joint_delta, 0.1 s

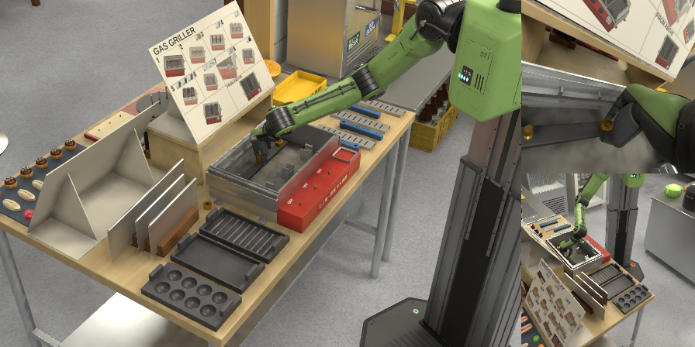R joints -3 38 82 -85 98, 361 -531 869, 0 -2 -100, -14 -99 2, 10, tips 13 28 124, 15 62 125, 6 44 69, -10 40 60. Torso joints 853. Base. Camera 1190 837 2008, -42 -68 -60, -85 52 0

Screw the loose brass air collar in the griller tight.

R531490472457546490t504525491i505475489m500500498r500501498 B500500500
